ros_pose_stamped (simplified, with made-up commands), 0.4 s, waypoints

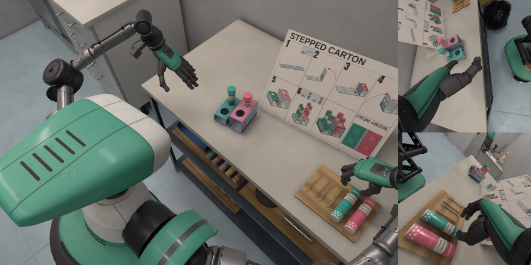R 557 -424 73, 4 5 -100, 8 100 5, 35, tips 15 22 124, 23 71 125, 6 72 125, -10 40 66, -22 39 60. L 489 259 162, -13 30 -94, -38 86 33, 62, tips 90 -72 73, 27 -144 97, 4 -153 102, -18 -144 98, -39 -125 83. Base. Camera 59 -368 878, 37 44 -82, 65 -75 -10
right_pose: {position: {x: 0.5565, y: -0.4244, z: 0.0729}, orientation: {x: 0.043, y: 0.999, z: 0.025, w: 0.020}}
right_gripper: {position: 0.0351}
right_thumb: {thumb_x: 0.0152, thumb_y: 0.0215, thumb_z: 0.1241}
right_index: {index_x: 0.0234, index_y: 0.0714, index_z: 0.1253}
right_middle: {middle_x: 0.0063, middle_y: 0.0719, middle_z: 0.1253}
right_ring: {ring_x: -0.0100, ring_y: 0.0404, ring_z: 0.0659}
right_little: {little_x: -0.0216, little_y: 0.0388, little_z: 0.0598}
left_pose: {position: {x: 0.4893, y: 0.2590, z: 0.1619}, orientation: {x: 0.204, y: -0.965, z: -0.164, w: 0.033}}
left_gripper: {position: 0.0616}
left_thumb: {thumb_x: 0.0902, thumb_y: -0.0719, thumb_z: 0.0725}
left_index: {index_x: 0.0270, index_y: -0.1436, index_z: 0.0967}
left_middle: {middle_x: 0.0041, middle_y: -0.1534, middle_z: 0.1023}
left_ring: {ring_x: -0.0176, ring_y: -0.1444, ring_z: 0.0977}
left_little: {little_x: -0.0387, little_y: -0.1248, little_z: 0.0833}
base: {forward: 0.0000, left: 0.0000, turn_left: 0.000}

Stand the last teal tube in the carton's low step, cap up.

right_pose: {position: {x: 0.5566, y: -0.4330, z: 0.0610}, orientation: {x: 0.061, y: 0.998, z: 0.005, w: -0.014}}
right_gripper: {position: 0.0355}
right_thumb: {thumb_x: 0.0144, thumb_y: 0.0212, thumb_z: 0.1241}
right_middle: {middle_x: 0.0062, middle_y: 0.0722, middle_z: 0.1253}
right_ring: {ring_x: -0.0101, ring_y: 0.0404, ring_z: 0.0659}
right_little: {little_x: -0.0213, little_y: 0.0388, little_z: 0.0598}
left_pose: {position: {x: 0.4893, y: 0.2591, z: 0.1618}, orientation: {x: 0.204, y: -0.965, z: -0.164, w: 0.033}}
left_gripper: {position: 0.0618}
left_thumb: {thumb_x: 0.0902, thumb_y: -0.0720, thumb_z: 0.0725}
left_index: {index_x: 0.0270, index_y: -0.1439, index_z: 0.0961}
left_ring: {ring_x: -0.0177, ring_y: -0.1441, ring_z: 0.0979}
left_little: {little_x: -0.0387, little_y: -0.1249, little_z: 0.0834}
